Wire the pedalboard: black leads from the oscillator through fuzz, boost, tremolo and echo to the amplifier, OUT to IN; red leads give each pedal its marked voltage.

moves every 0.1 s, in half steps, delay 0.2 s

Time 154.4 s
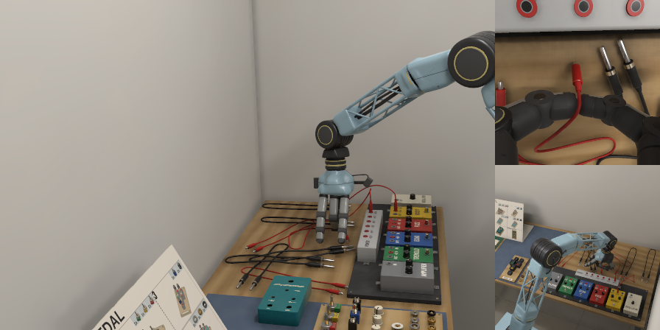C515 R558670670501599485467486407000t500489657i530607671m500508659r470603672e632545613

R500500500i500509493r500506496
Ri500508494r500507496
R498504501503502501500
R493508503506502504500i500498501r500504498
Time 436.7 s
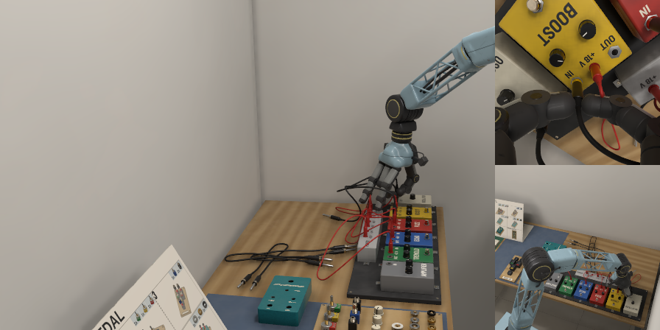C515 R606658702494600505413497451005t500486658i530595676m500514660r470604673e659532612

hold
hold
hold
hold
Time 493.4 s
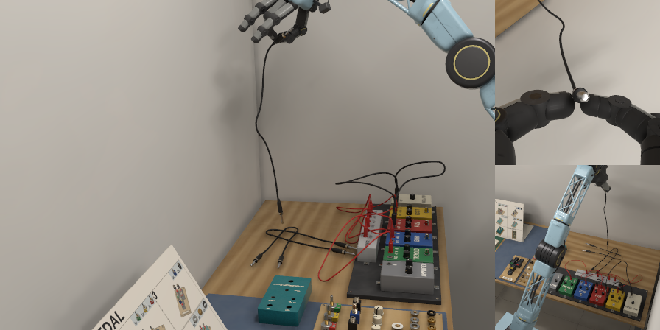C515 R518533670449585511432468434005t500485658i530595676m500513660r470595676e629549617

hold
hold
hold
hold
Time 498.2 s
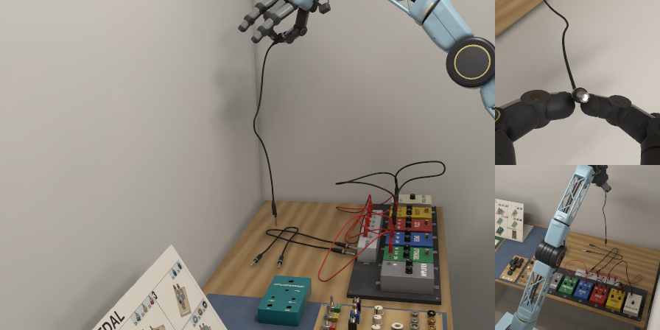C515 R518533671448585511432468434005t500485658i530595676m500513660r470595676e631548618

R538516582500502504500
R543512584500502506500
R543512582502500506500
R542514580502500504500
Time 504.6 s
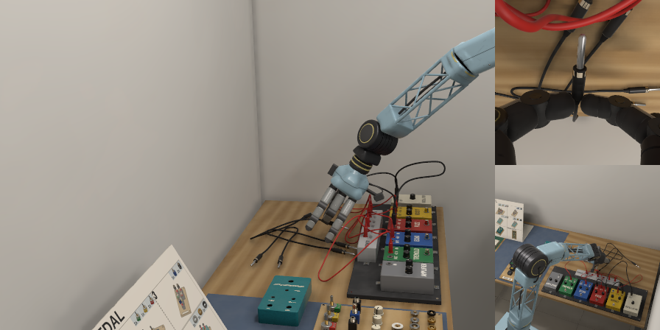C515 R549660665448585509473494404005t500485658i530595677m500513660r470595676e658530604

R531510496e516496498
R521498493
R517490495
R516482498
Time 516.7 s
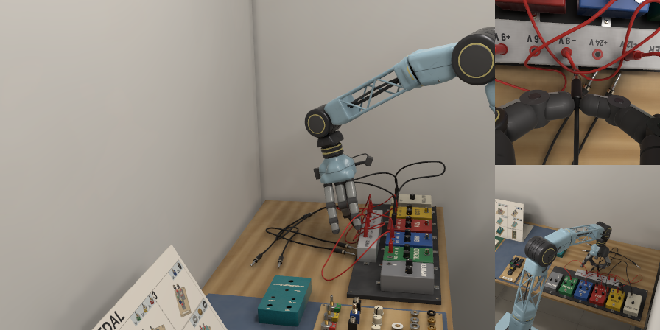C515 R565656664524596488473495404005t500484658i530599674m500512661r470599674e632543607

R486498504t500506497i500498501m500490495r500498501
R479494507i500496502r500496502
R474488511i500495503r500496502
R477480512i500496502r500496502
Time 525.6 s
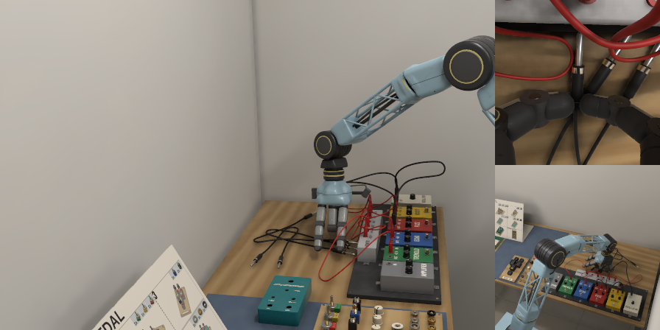C515 R556677668500599483471484406005t500484658i530619662m500512660r470619661e631548617

R500498500i500494504r500492505
R500492500i500492505r500492505
R500484500i500494504m500490495r500492505
R500474500r500492505
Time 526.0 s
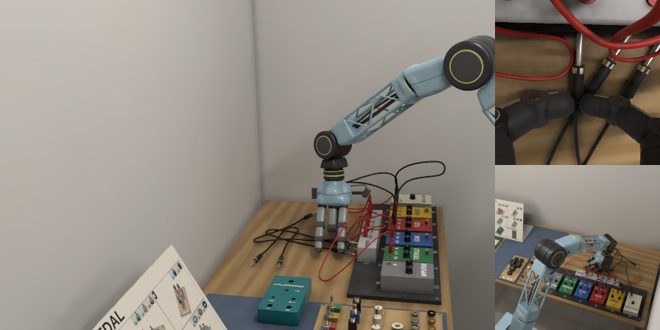C515 R556677668500599483471484406005t500485658i530609669m500512660r470610668e631548617

R500468500i500498501r500492504
R500478500
hold
R500500500i500499500r500497501
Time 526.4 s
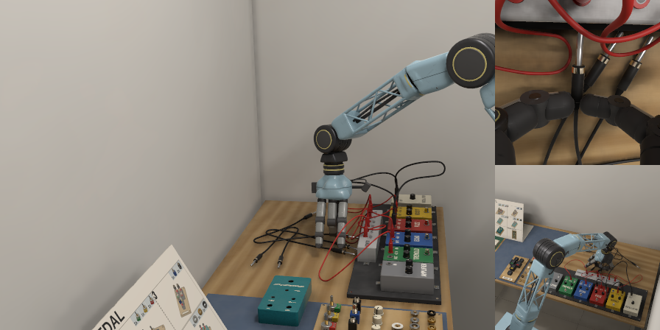C515 R556672668500599483471484406005t500485658i530603673m500512661r470600674e632546616

Ri500498501r500497501
R499498498501500502500
R489494500506500508500i500497501
R482486503512500519500
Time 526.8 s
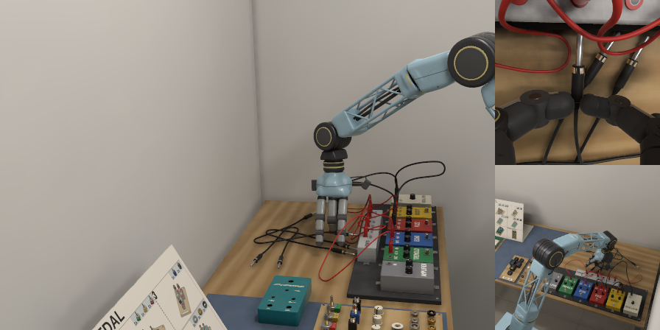C515 R556671668500599483471484406005t500485658i530601674m500513661r470596676e633546616

R485472500517500530500
R492464497520502537500i500496501
R501460493521504541500
R511466491521504541500
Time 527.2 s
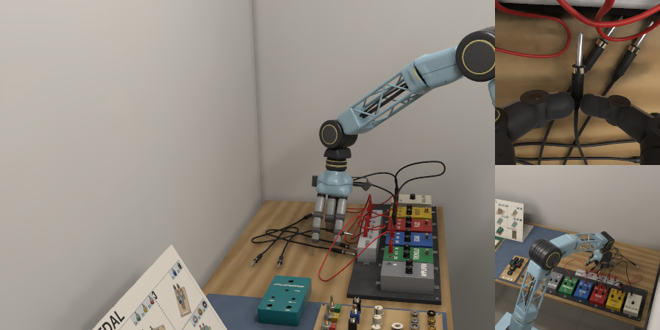C515 R552668669488599491473488404005t500485658i530598675m500513661r470594676e638541612

R527484491517502530500
R537504491510500518500
R531510491503500507500
R526502494
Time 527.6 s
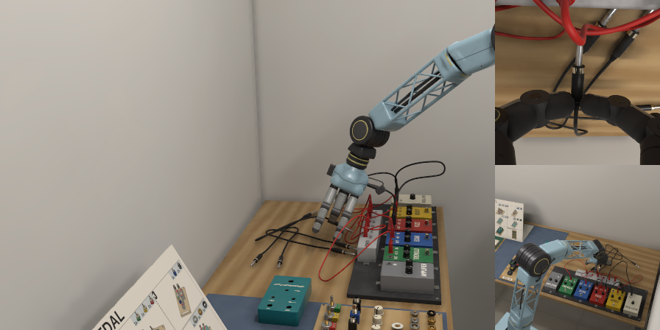C515 R554662667461592505473494404005t500485658i530594676m500513661r470594676e655531605

R519496494
R516492498
R516492496
R516494496499500498500
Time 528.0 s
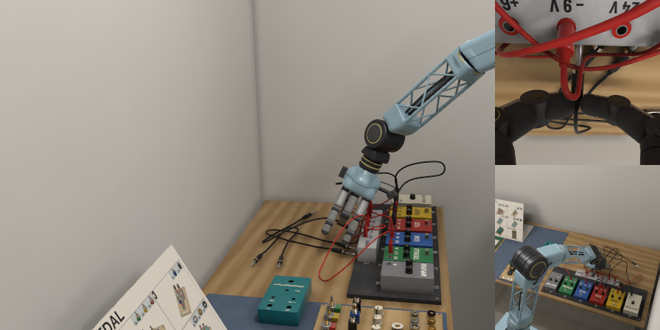C515 R560663666458591507473495404005t500485658i530594676m500513661r470594676e660529604

R516496496495500489500
R516496496493498477500
R507496497491498469500
R502496499490498465500
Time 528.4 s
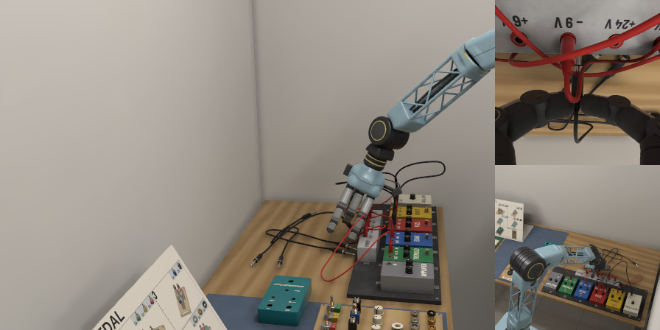C515 R563661665461592506473495404005t500485658i530594676m500513661r470594676e661528602

R500498500490498461500
R498500501490498461500e433530511
R498498501490498461500
R498498501490498461500
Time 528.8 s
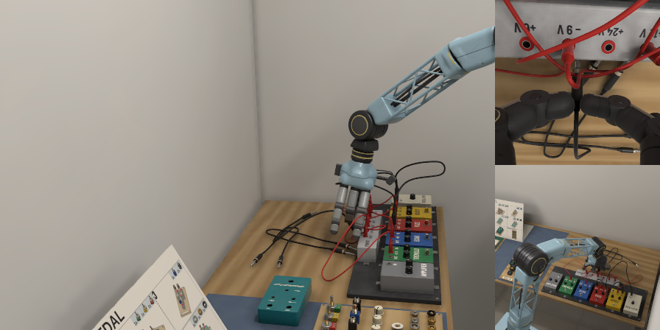C515 R565661664485599498474495404005t500485658i530594676m500513661r470594676e652532604

R500500500490500461500
R499502498490500465500
R497502499493498477500
R500500500
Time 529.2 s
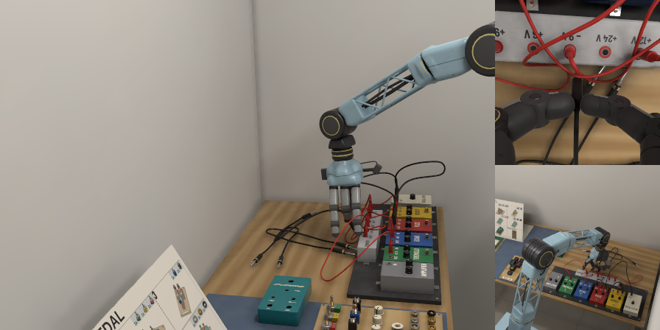C515 R566660664514599491473495404005t500485658i530594676m500513661r470594676e637540607

hold
hold
hold
hold
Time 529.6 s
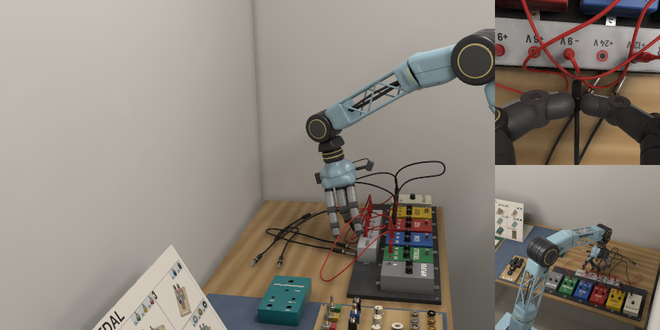C515 R566660664524596488474495404005t500485658i530594676m500513661r470594676e632544609

R500502500
Rt500510494i500503499m500484490r500502499
R500502500t500513492i500502499m500479487
Ri500501500m500479486r500501500
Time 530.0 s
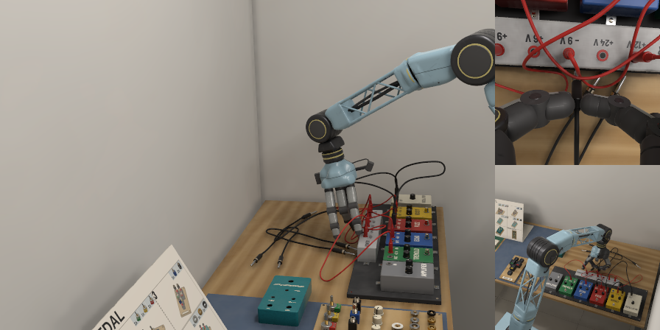C515 R566660664524596488474495404005t500485658i530594676m500513661r470594676e632544609

Rt500514492m500478486
Ri500499501r500499501
hold
hold
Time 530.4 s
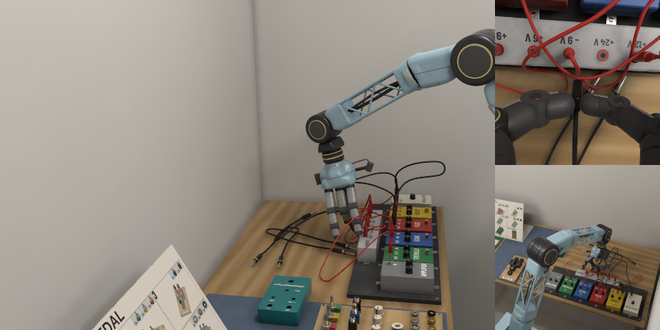C515 R566660664524596488474495404004t500485659i530596676m500512661r470596676e632544610

hold
R490492506
R478480514
R474456520500504500500
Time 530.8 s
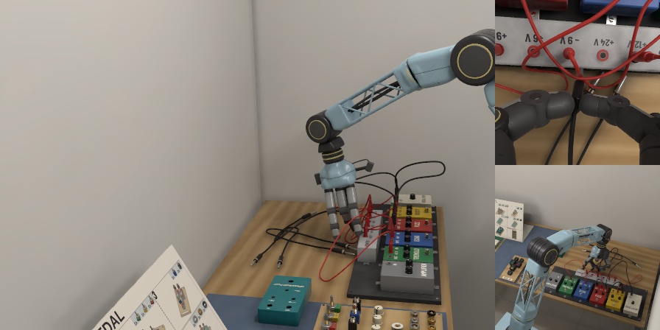C515 R566660664524596488474495404004t500485659i530595676m500512661r470595676e632544610

R479432517503510501500
R490414513503512501500
R501410508502514499500
R512412508502520499500
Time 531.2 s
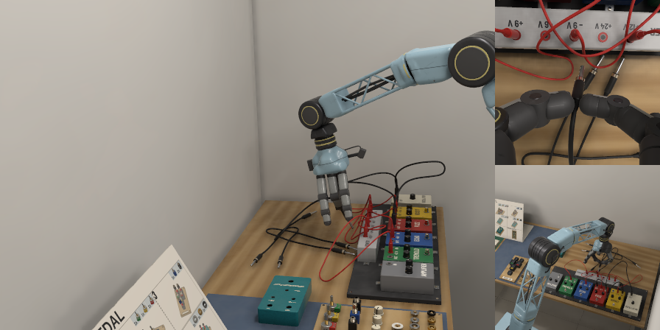C515 R561649668523597488469496405004t500485659i530595676m500512661r470595676e631545611

R521414509503528501500
R531422511504536505500
R537436517507544506500
R542448517509546505500
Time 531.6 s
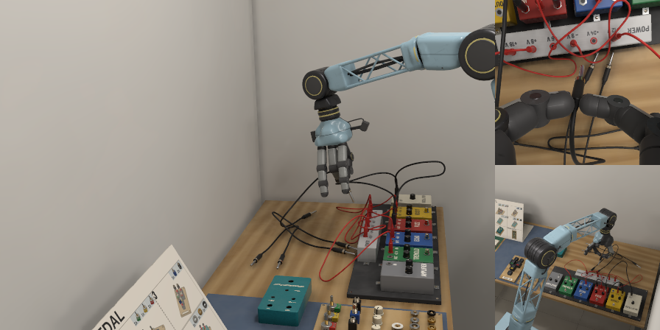C515 R564630670520597486453497412004t500485659i530595676m500512661r470595676e636541608

R544458517509546505500
R546470518509546505500
R549478519509546505500
R552486520510546504500
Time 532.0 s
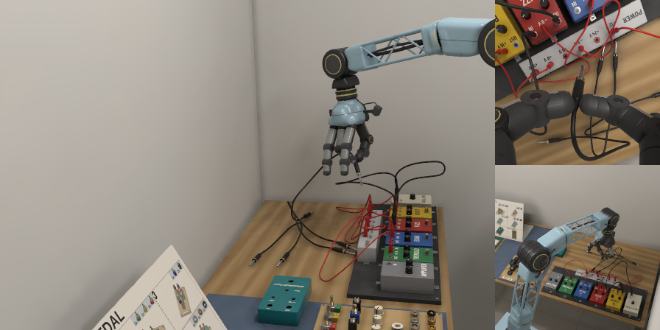C515 R572619674511599487425500433004t500485659i530595676m500512661r470595676e646535604

R553490519510546504500
R553494519512544504500
R553498517513544501500
R553498517513544501500
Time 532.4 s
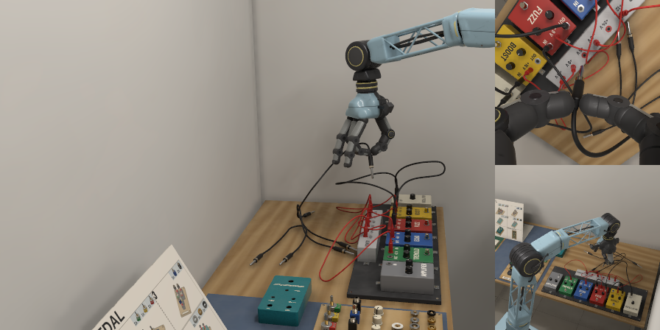C515 R584617678504600492407501464004t500485659i530595676m500512661r470595676e656529599

R553500519513544501500
R553502519513546499500
R551510518514544498500
R543532515516540496500
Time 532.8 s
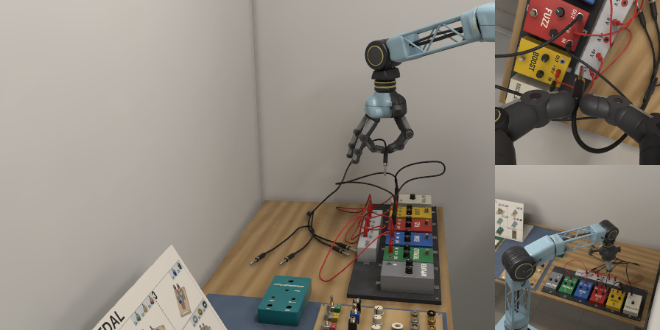C515 R595617682502600501400502497004t500485659i530595676m500512661r470595676e664526594

R535556511517534495500
R518576508515524494500
R508584503513514495500
R503584501513508495500e471506497
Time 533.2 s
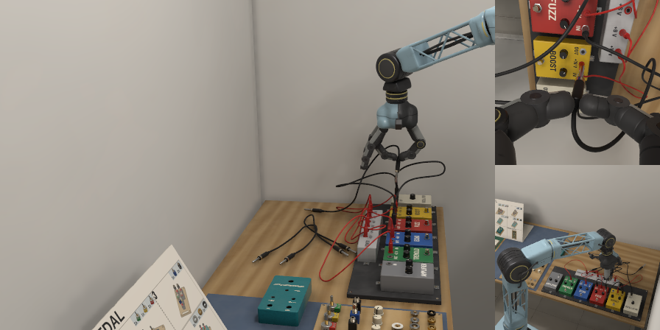C515 R604626686507599512404504526004t500485659i530595676m500512661r470595676e668524591

R503574501511508495500
R502556499509506496500
R501540502507504497500
R500520500
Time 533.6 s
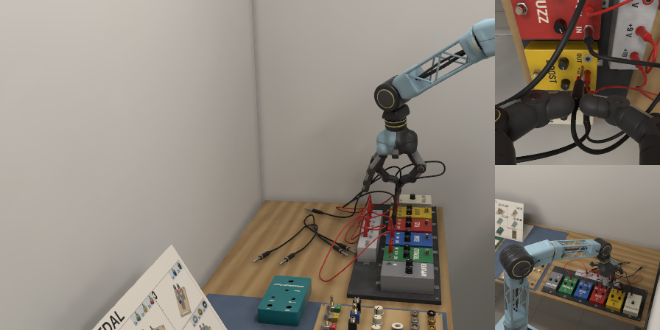C515 R605643686512597519406505534004t500485659i530595676m500512661r470595676e662526591

R499506498
hold
hold
hold
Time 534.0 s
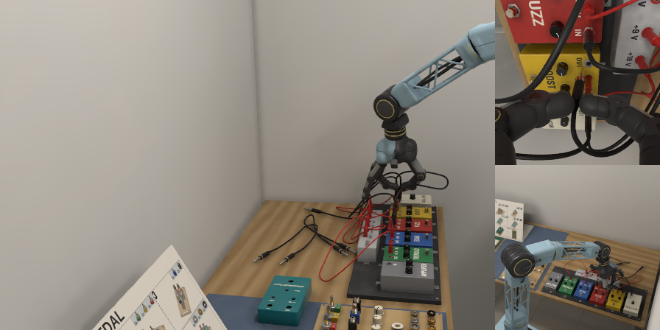C515 R605647686513597521407505535004t500485659i530595676m500512661r470595676e659526591

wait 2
R498500501
R494502502501500497500
R490504502500500496500
R488506503500500496500
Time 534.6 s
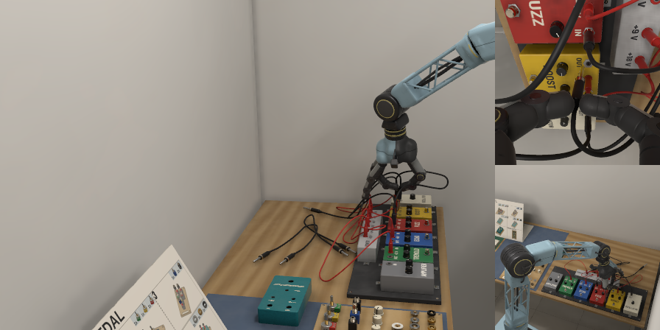C515 R605647686513597521407505535004t500485659i530595676m500512661r470595676e659527591

R491506504500500496500
R493506503500500496500
R496508502
R498510501
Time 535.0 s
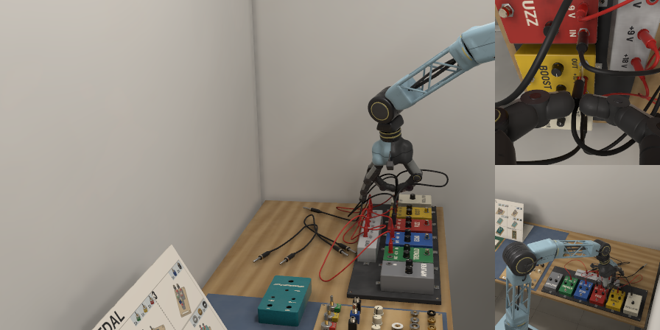C515 R603648687516596521407508535004t500485659i530595676m500512661r470595676e655528592

R501510502
R502510504
R502510504
R501510502
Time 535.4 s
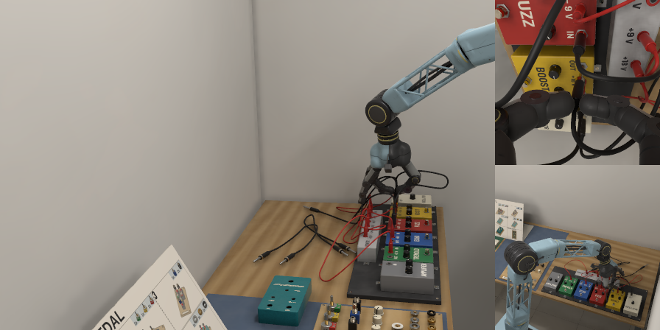C515 R602650687517596522407509535004t500485659i530595676m500512661r470595676e654529593

R497510499
R497508499
hold
hold
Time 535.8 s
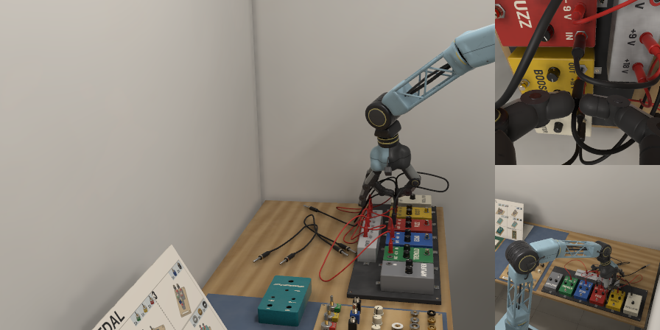C515 R602652688517596521407509535004t500485659i530595676m500512661r470595676e652529594

hold
Rt500516490m500477485
R501508502494500507500t500522484i500501499m500468476r500501499
R503516501485500515500t500524482m500466472r500500499
R503522503479500522500i500499500m500465472
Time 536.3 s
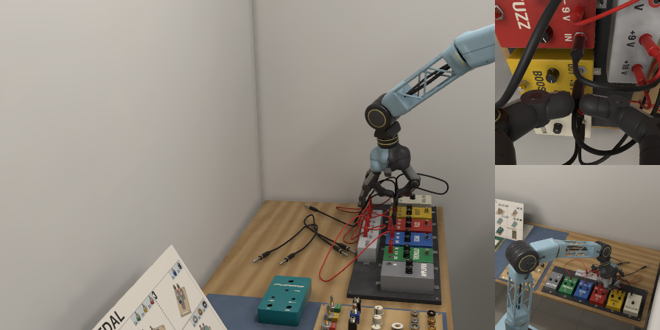C515 R602652688517596522407509535004t500485659i530595676m500512661r470595676e652529594

R503522503480500524500
R501522502484500518500t500525482
R501526502
R500526500
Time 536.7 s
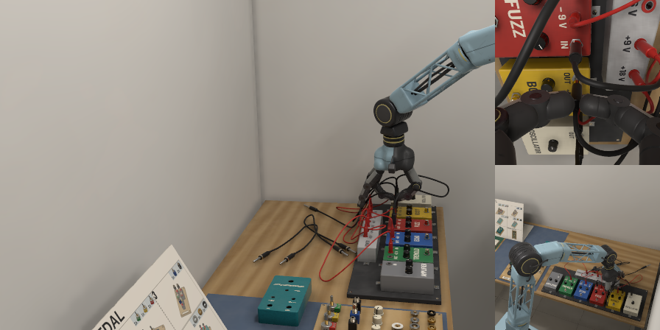C515 R602655688504599509406501535004t500485659i530595676m500512661r470595676e656529599

R500526500
R498526501
R498532501
hold
